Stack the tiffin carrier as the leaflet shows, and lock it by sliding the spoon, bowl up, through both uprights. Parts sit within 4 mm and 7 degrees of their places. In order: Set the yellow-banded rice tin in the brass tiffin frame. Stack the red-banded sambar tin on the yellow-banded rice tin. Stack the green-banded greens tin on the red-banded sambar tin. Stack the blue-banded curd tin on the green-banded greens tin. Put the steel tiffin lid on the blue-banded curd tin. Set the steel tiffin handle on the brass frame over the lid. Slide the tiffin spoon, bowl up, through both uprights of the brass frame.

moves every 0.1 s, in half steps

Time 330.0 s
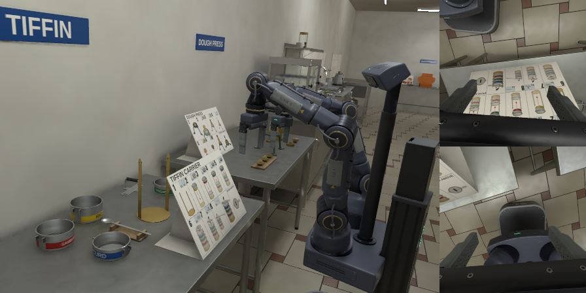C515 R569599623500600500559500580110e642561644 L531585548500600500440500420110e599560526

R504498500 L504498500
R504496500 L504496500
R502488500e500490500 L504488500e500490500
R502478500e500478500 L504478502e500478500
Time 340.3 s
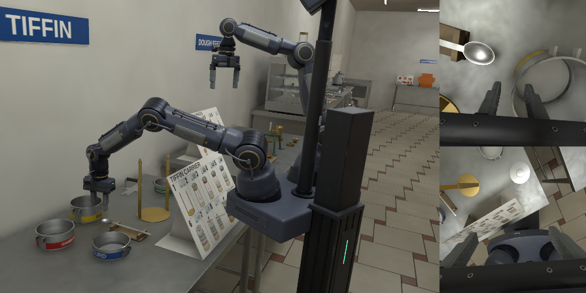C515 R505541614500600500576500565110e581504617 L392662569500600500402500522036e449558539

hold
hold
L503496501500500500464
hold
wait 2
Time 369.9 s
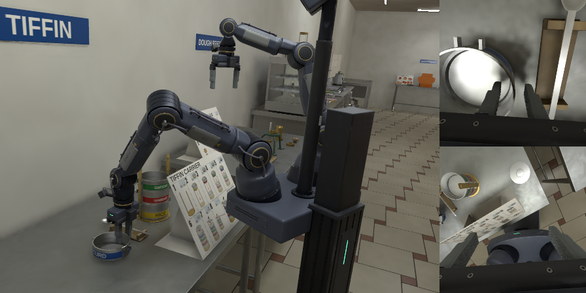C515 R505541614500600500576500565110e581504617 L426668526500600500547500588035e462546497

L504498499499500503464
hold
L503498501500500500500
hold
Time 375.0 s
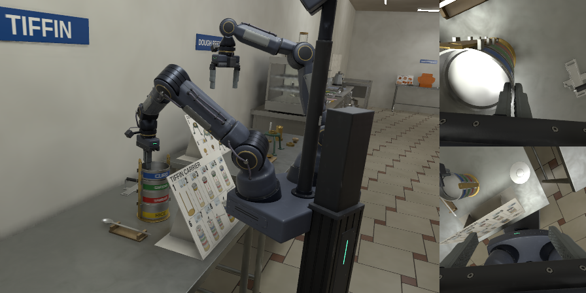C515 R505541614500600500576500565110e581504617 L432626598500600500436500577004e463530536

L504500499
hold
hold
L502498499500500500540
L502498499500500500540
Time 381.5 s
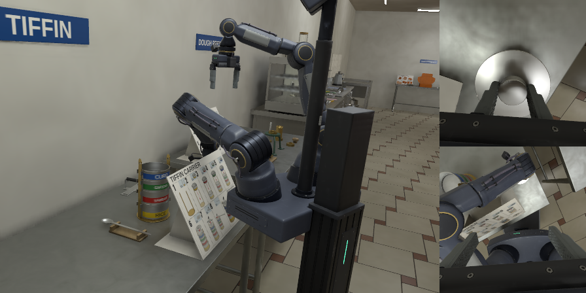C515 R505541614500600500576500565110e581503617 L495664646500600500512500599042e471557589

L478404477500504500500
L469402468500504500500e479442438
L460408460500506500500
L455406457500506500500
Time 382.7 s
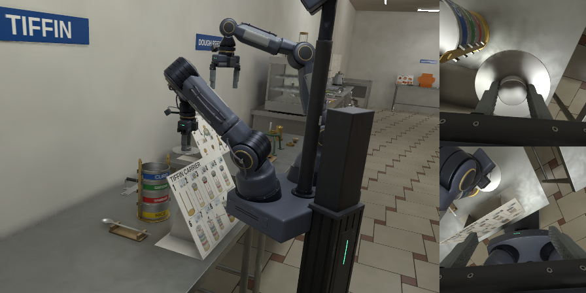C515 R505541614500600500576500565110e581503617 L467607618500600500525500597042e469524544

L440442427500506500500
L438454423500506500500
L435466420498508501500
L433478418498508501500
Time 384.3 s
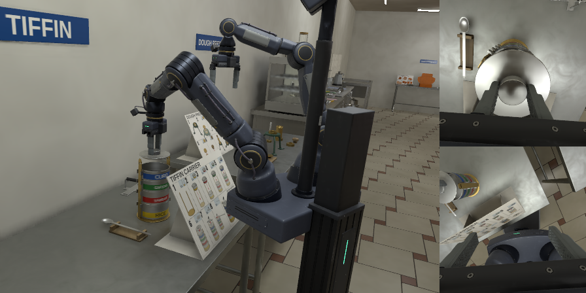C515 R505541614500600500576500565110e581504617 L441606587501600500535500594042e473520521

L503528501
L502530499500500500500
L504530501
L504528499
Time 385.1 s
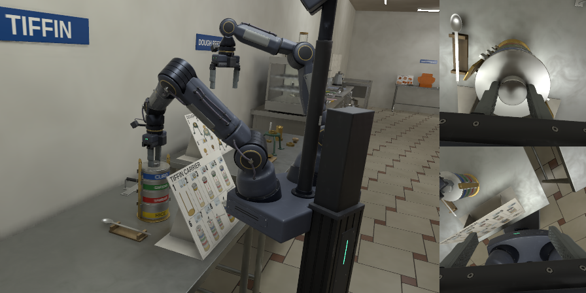C515 R505541614500600500576500565110e581503617 L441618587501600500535500594042e468525522

hold
hold
hold
L502498499500500500518
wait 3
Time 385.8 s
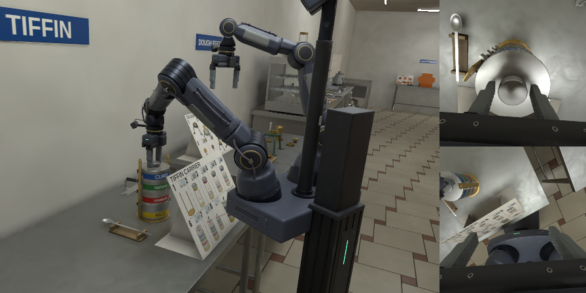C515 R505541614500600500576500565110e581503617 L441618587501600500535500594060e468525522

hold
hold
L504488499
L504468499
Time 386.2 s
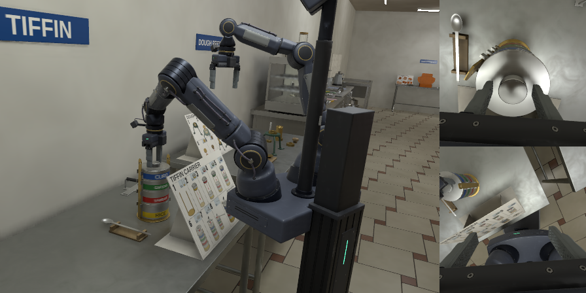C515 R505541614500600500576500565110e581503617 L441617587501600500535500594060e468525522

L500450506
L491440519501498504500
L478456544502498508500
L464488572504498511500
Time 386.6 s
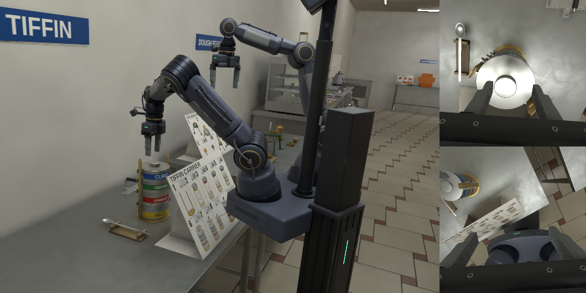C515 R505541614500600500576500565110e581503617 L437607593497600501534500594060e470522524

L453518592504498513500
L452536595505498517500
L453548592506498519500
L455554585507498517500e467556569
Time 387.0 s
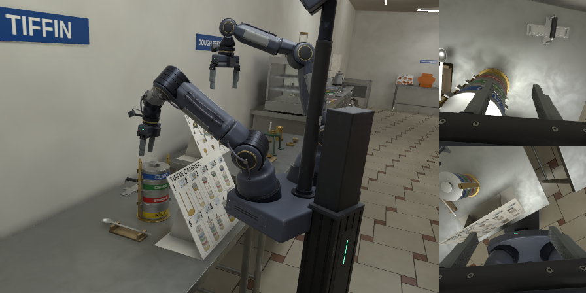C515 R505541614500600500576500565110e581503617 L426616613486599504532501595060e462532539

L455560583507498515500e468564573
L452562582504498511500e476570577
L453560579503498510500e483572579
L453562577
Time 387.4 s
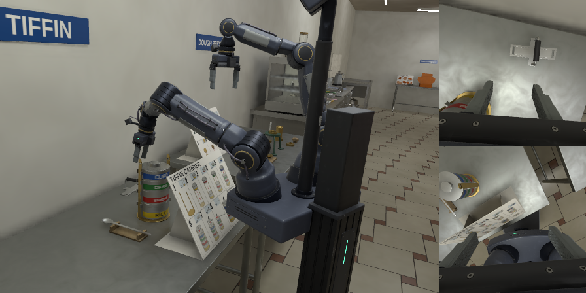C515 R505541614500600500576500565110e581504617 L416629630479598506531500595060e456546555

L453566577502500506500
L454568575502500506500
L458570567502500506500
L465574557504500505500
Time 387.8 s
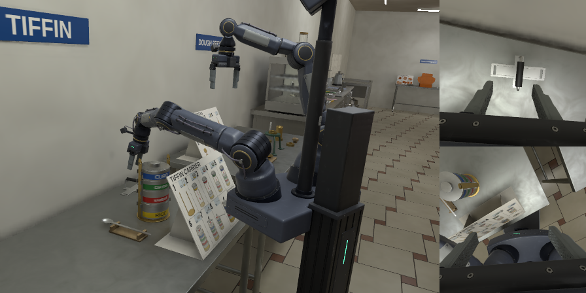C515 R505541614500600500576500565110e581504617 L406644645477597507531501595060e457565573

L476570539
L488552516501500504500
L497532503
hold
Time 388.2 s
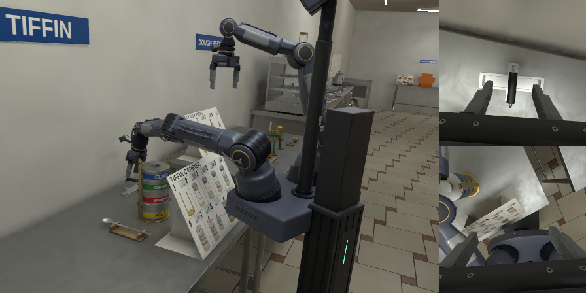C515 R505541614500600500576500565110e581504617 L404654649476597507530500595060e460577581

hold
hold
hold
L504510499500500500485
L506522498
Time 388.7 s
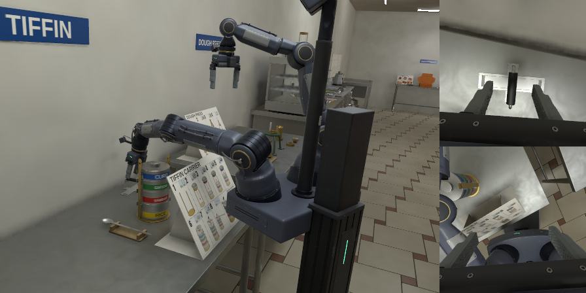C515 R505541614500600500576500565110e581504617 L404655649476597507531500595060e460578581

L506530498
L503530497
L503528497
L503520497
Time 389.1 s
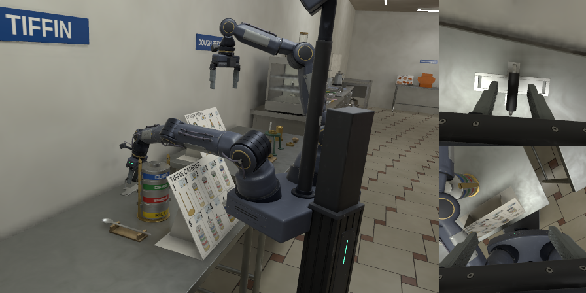C515 R505541614500600500576500565110e581504617 L404662649476597507530500595045e461582582

L502508499501500502500
hold
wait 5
L504496499
hold
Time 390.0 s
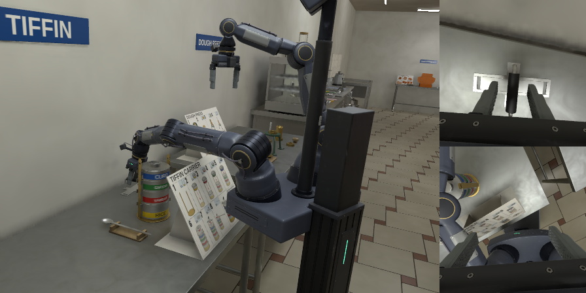C515 R505541614500600500576500565110e581504617 L404663649475597508531500595045e461583582

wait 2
L504498499500500500460
L504498499500500500460
L504498499500500500460
hold
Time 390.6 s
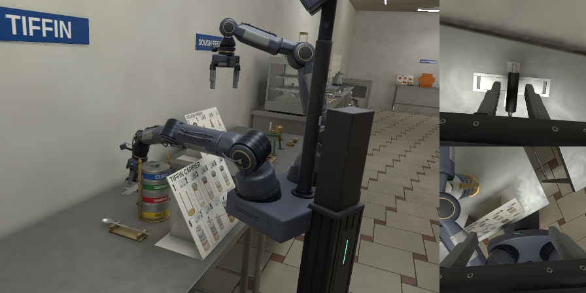C515 R505541614500600500576500565110e581504617 L404663649475597508531500595030e461582582

L502498499500500500463
hold
hold
hold
L504488499
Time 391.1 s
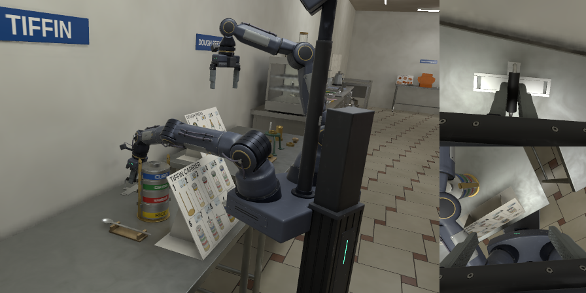C515 R505541614500600500576500565110e581504617 L404663649475597507531500595015e461583582

L504468499
L504442492500490500500
L508418485500474500500
L513404475500456500500e496434480
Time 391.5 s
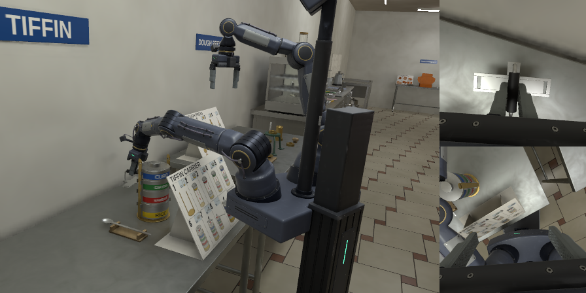C515 R505541614500600500576500565110e581504617 L405650647475597504518500598015e460574580

L522404462500444500500
L525404452500436500500
L528404447500432500500
L531404446499432498500
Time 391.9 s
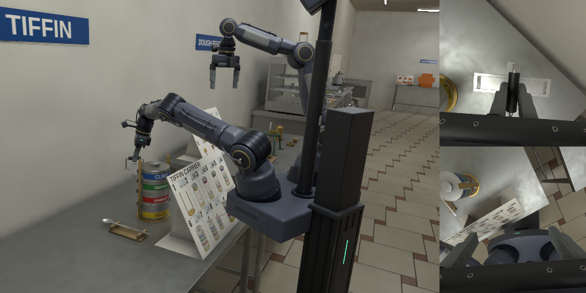C515 R505541614500600500576500565110e581504617 L410630637475597493471500596015e460557574

L533406444497434499500
L535410443497434499500
L536414441500434500500
L537414436500434500500e511448461
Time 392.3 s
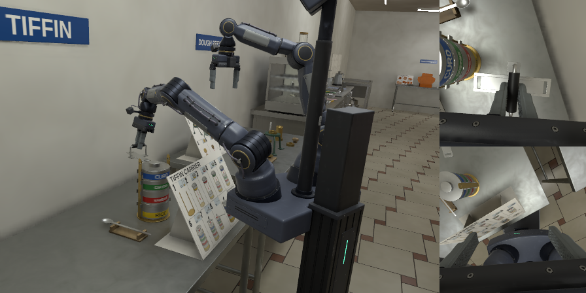C515 R505541614500600500576500565110e581504617 L417611624481597482430500571015e463543567

L537416432499434498500
L540420427499434498500
L541428424497434499500
L543434424497432499500
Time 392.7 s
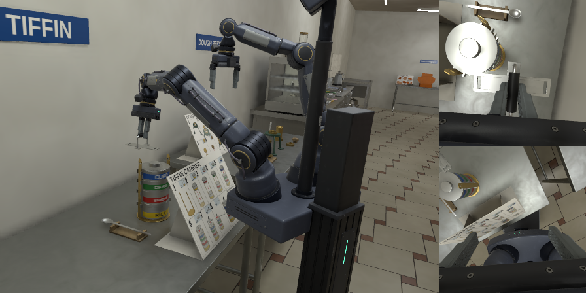C515 R505541614500600500576500565110e581504617 L425596609493597475405500530015e466531557

L545444428500432500500
L544458432500434500500
L545470436499434498500
L544484445499434498500
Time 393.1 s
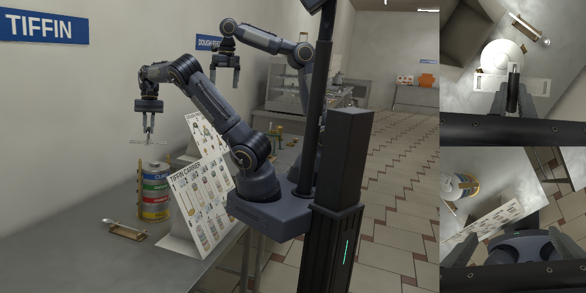C515 R505541614500600500576500565110e580504617 L434588595505597475402500482015e472522545

L543494449499432498500
L541508456500436500500
L535524464500442500500
L524534478500456500500
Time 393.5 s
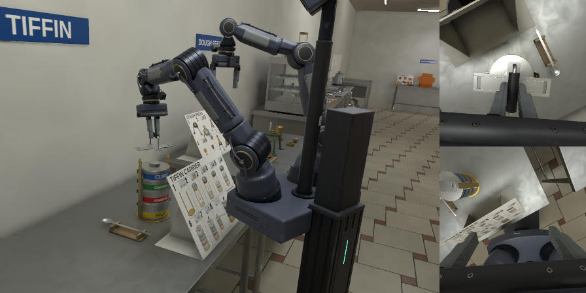C515 R505541614500600500576500565110e580504617 L441592586516597480419500441015e476516537

L513536490499476498500
L506524498500492500500e487508498
L502510499
hold
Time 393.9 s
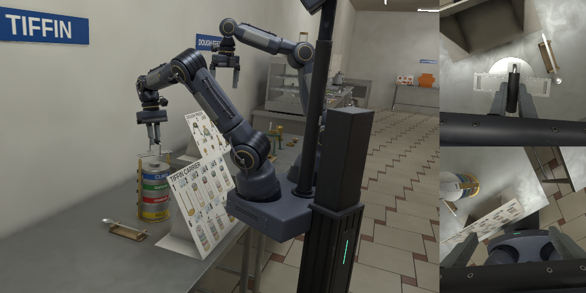C515 R505541614500600500576500565110e581503617 L442596586517597480424501435015e475517536

hold
L504496501
L503504501
L503514503
L501524504
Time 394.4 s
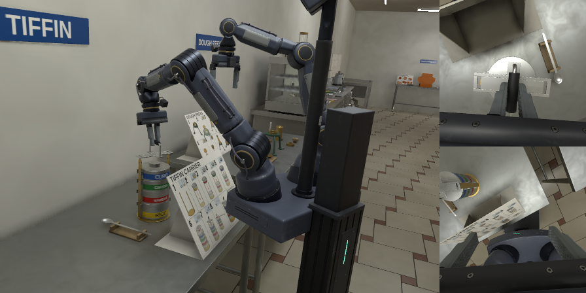C515 R505541614500600500576500565110e581503617 L442598586517597480423501436015e475518536

L501528502
L502528499
L504524499
L504516501
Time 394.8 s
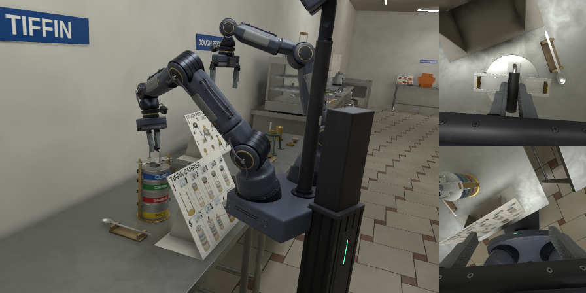C515 R505541614500600500576500565110e581503617 L441604586517597480423500436015e473519537

hold
L502498499500502500500
hold
L504498499
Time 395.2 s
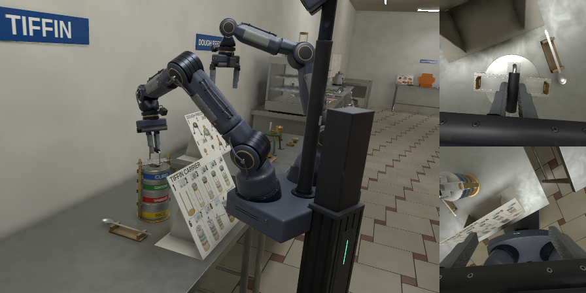C515 R505541614500600500576500565110e581503617 L441605586517597480423501436015e473519538

L504498501500500500525
hold
hold
L502498499
hold
